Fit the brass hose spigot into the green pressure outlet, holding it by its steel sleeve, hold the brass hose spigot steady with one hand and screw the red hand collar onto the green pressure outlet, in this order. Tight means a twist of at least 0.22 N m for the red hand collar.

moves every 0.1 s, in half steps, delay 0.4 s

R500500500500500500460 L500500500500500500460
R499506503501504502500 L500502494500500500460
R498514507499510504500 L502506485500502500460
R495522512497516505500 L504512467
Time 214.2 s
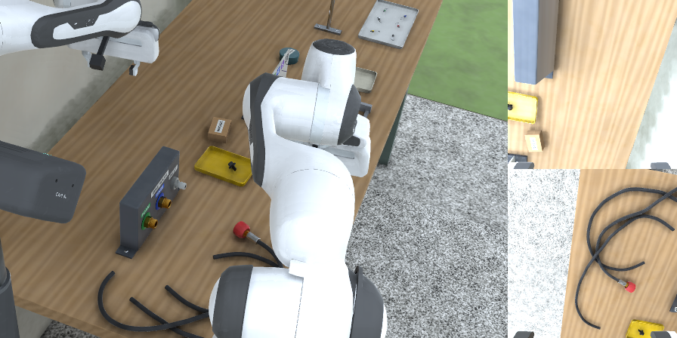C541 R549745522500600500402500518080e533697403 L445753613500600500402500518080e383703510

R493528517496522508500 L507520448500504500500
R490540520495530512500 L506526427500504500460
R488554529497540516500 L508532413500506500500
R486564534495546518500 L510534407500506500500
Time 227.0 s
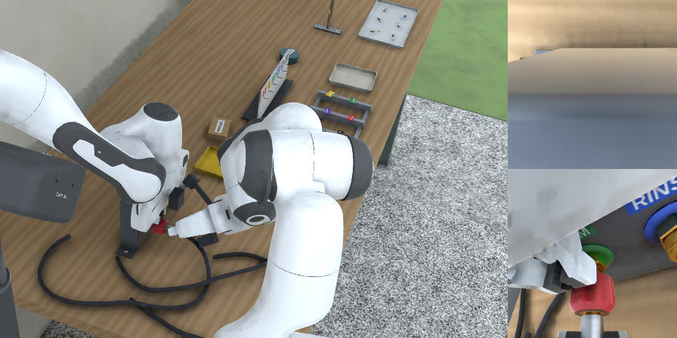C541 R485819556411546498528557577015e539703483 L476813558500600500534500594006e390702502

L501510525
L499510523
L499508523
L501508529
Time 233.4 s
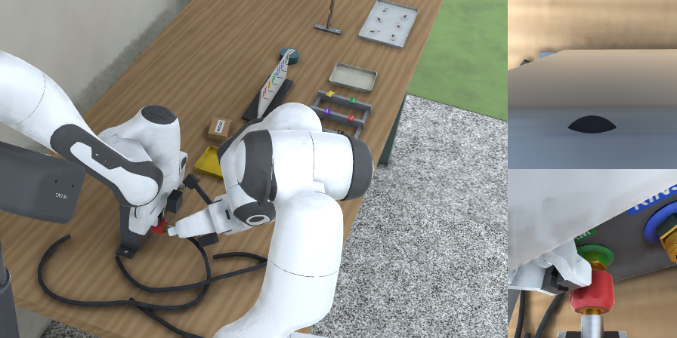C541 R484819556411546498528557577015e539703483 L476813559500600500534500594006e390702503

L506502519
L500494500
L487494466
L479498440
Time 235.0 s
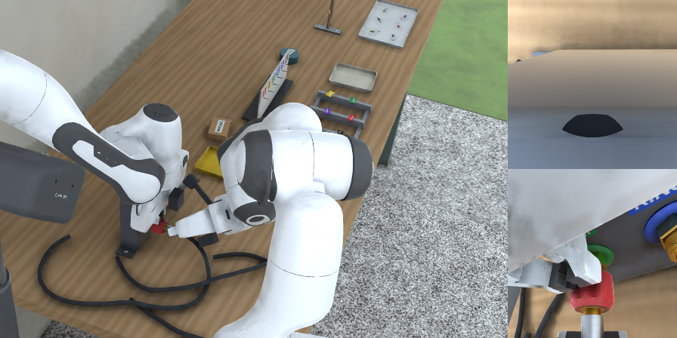C541 R484819556411546498528557577015e539703483 L477813561500600500534500594007e391703504

L487494464
L479498440
L484506455
L496510487
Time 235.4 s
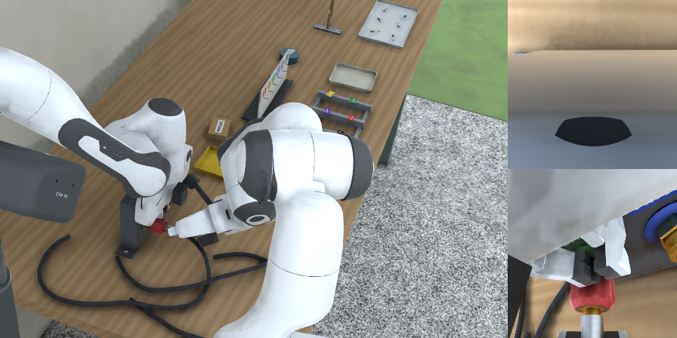C541 R484819556411546498528557577015e539703483 L478813565500600500534501594006e392705507

L501510510
L505510517
L507510523
L507508521
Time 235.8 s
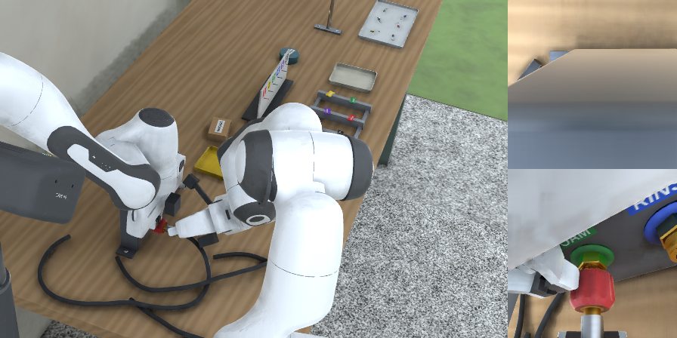C541 R484819556411546498528557577015e539703483 L475813556500600500534500594006e390701501

L507510521
L506508519
L508508525
L509508529
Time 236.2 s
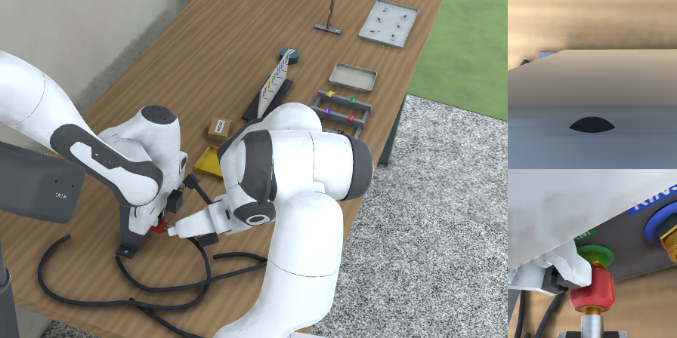C541 R484819556411546498528557577015e539703483 L476813559500600500534500594006e390702503

L507502521
L500496500
L487494464
L479496440
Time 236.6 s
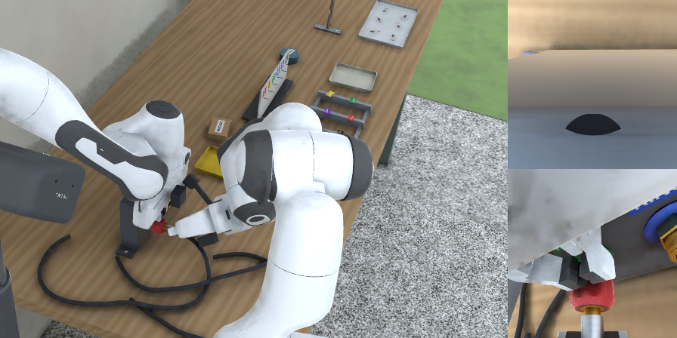C541 R484819556411546498528557577015e539703483 L478813563500600500535500594007e392704506

L483504453
L494512487
L501512510
L506508519
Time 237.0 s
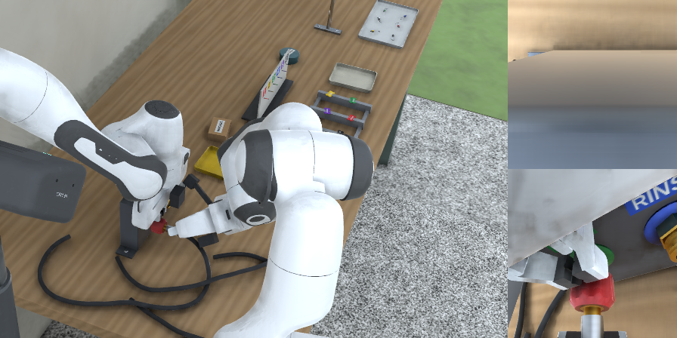C541 R484819556411546498528557577015e539703483 L476813560500600500534500594006e391703505

L507510523
L507508521
L506510519
L507508521
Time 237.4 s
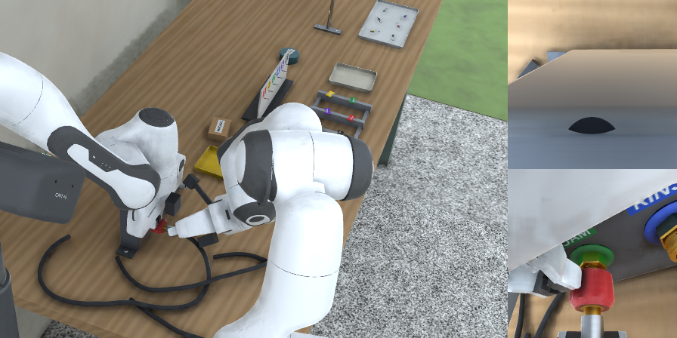C541 R484819556411546498528557577015e539703483 L475813557500600501534499594006e390701502

L508508527
L509508529
L506502519
L500496500
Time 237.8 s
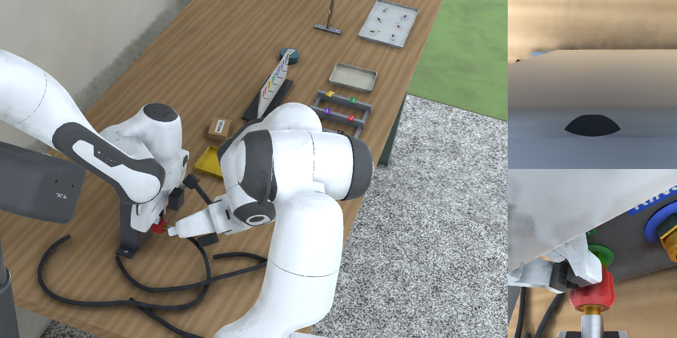C541 R484819556411546498528557577015e539703483 L477813561500600500534500594007e391703504

L487494466
L479496440
L483506453
L493512485
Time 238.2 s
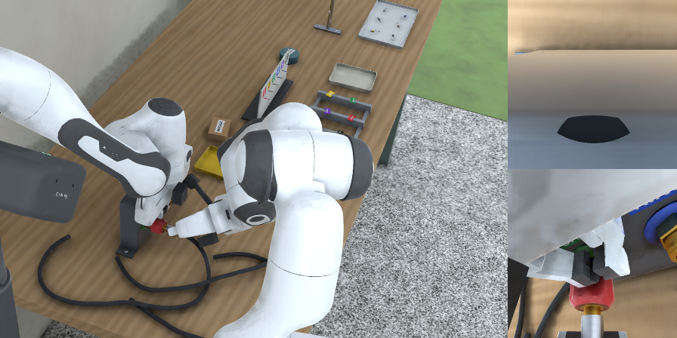C541 R484819556411546498528557577015e539703483 L478813565500600500534501594006e392705507

L502510512
L506508519
L508510525
L507508521
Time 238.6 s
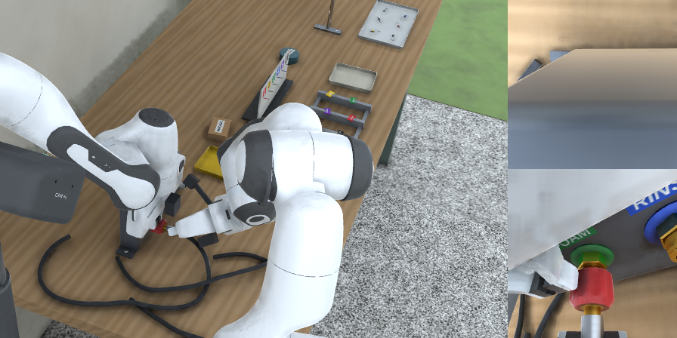C541 R484819556411546498528557577015e539703483 L475813556500600500534500594006e389701501

L507510521
L506508519
L508508525
L509508529
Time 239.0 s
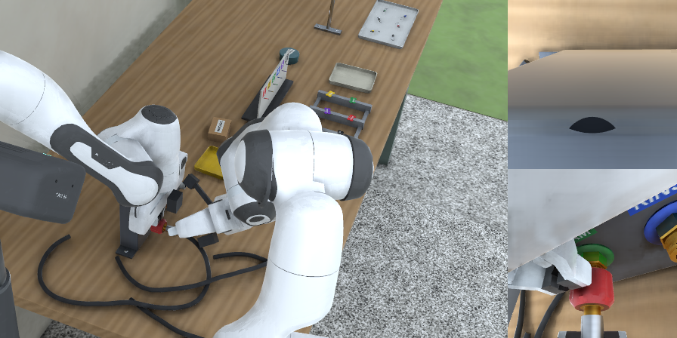C541 R484819556411546498528557577015e539703483 L476813559500600500534500594006e390702503

L506500519
L500496500
L487494466
L479498440
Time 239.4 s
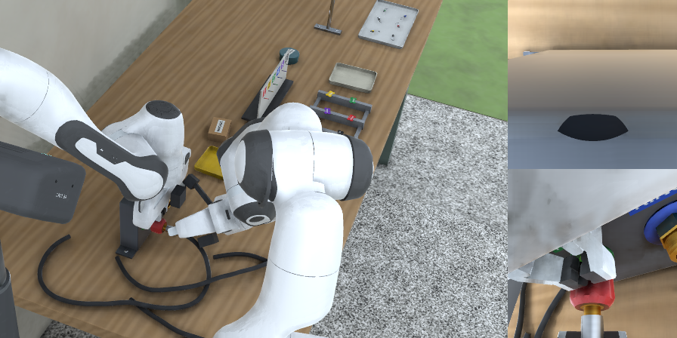C541 R484819556411546498528557577015e539703483 L478813564500600500535500594007e392704506

L483506453
L493512485
hold
hold
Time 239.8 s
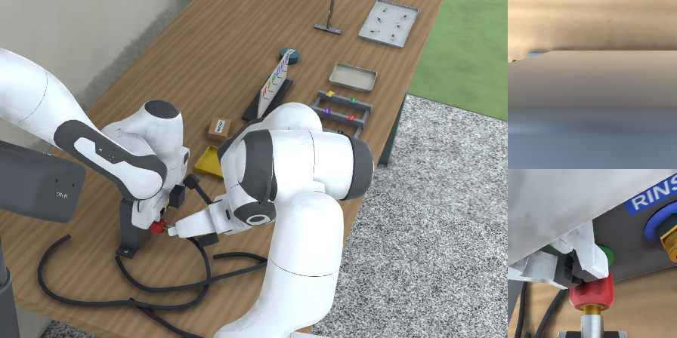C541 R484819556411546498528557577015e539703483 L476813560500600500534500594006e391703505

hold
L503508510
L506508519
L507508523
L507510521
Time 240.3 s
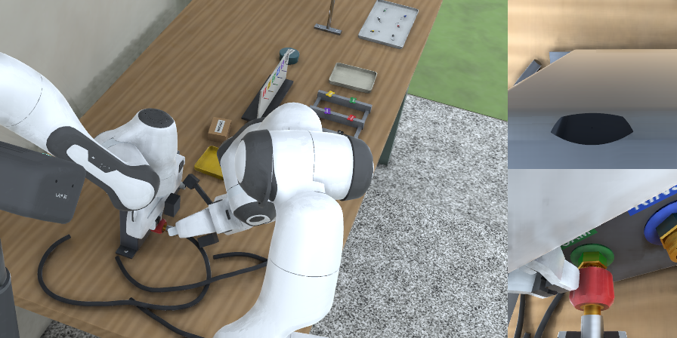C541 R484819556411546498528557577015e539703483 L475814556500600501534499594006e389701501

L507508521
L507508521
L508508525
L509508529
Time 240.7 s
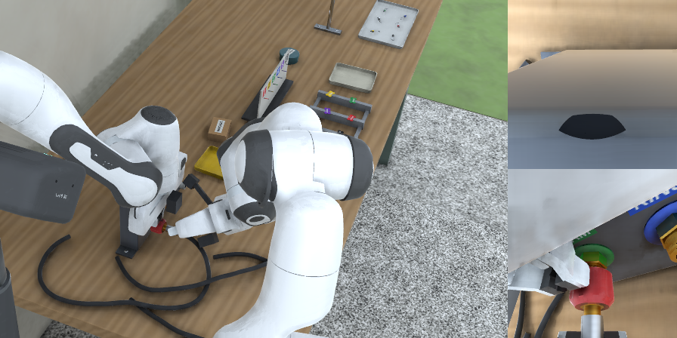C541 R484819556411546498528557577015e539703483 L476813559500600500534500594006e390702503

L506502519
L501496502
L487494464
L479496440
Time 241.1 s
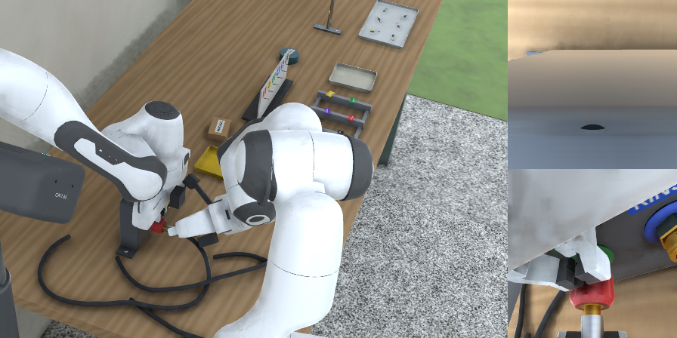C541 R484819556411546498528557577015e539703483 L477813563500600500534500594007e391704506

L483504453
L494512487
L503510510
L505508517
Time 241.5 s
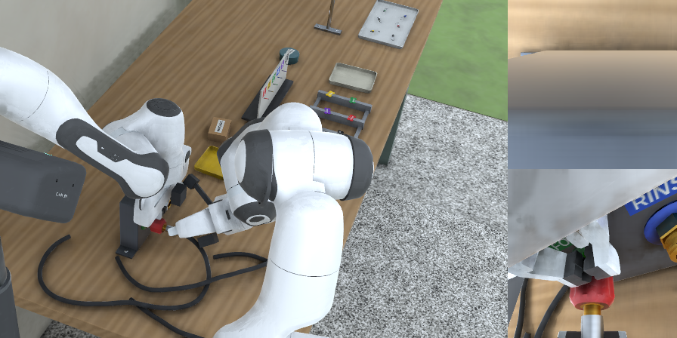C541 R484819556411546498528557577015e539703483 L477813562500600500534500594006e391703505

L507508521
L507510523
L507508521
L507508521
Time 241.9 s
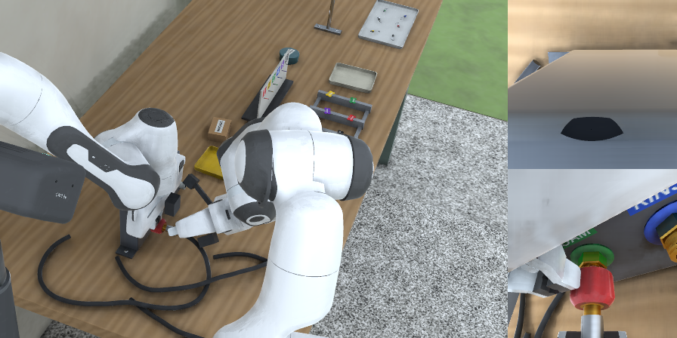C541 R484819556411546498528557577015e539703483 L475813557500600501534499594006e390701502

L508508525
L511508528
L508502518
L500496500
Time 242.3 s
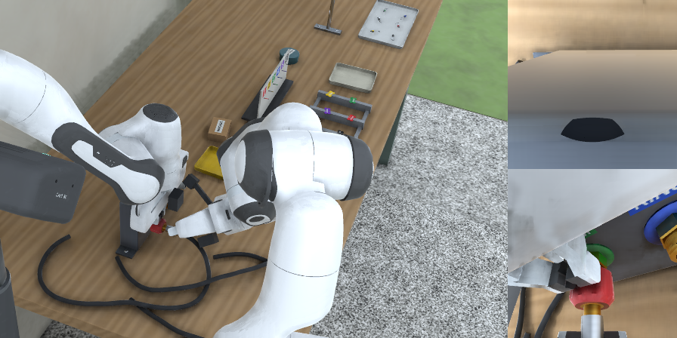C541 R484819556411546498528557577015e539703483 L476814561500600500534500594007e391703504

L487494464
L479496440
L486506454
L494512487
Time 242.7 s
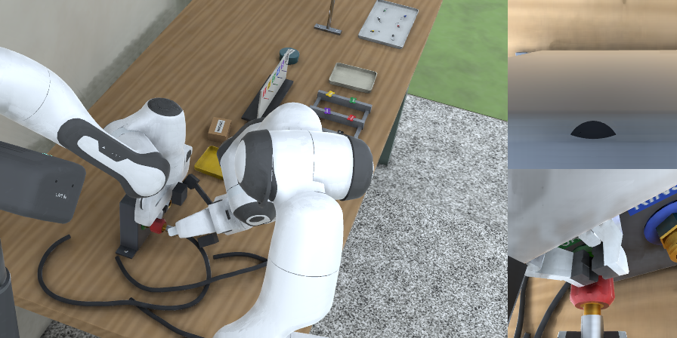C541 R484819556411546498528557577015e539703483 L478814565500600499534501594007e392705507

L501510510
L504508518
L505508523
L505510523
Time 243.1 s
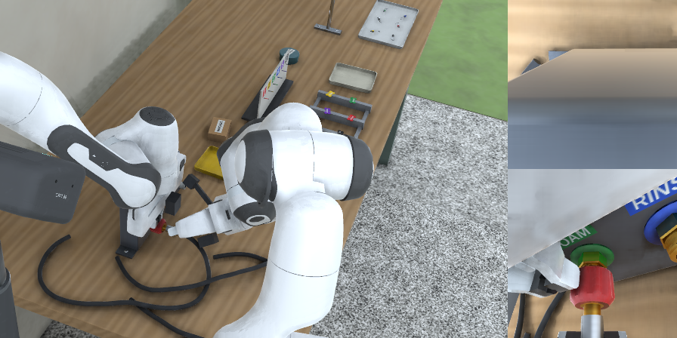C541 R484819556411546498528557577015e539703483 L475813556500600500535500594006e389701502

L505510522
L505508522
L507508527
L510506531
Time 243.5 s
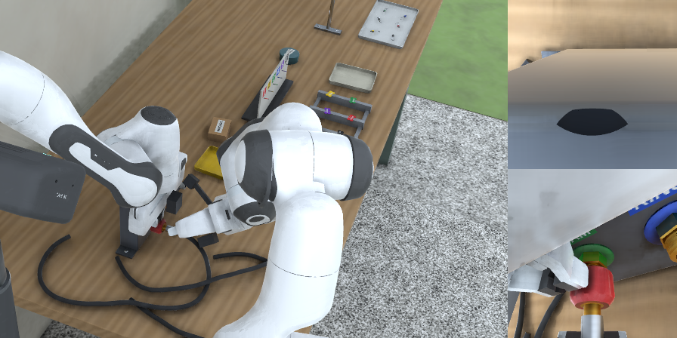C541 R484819556411546498528557577015e539703483 L476813558500600500535500594006e390702503

L504502520
L498496501
L487494464
L479496440
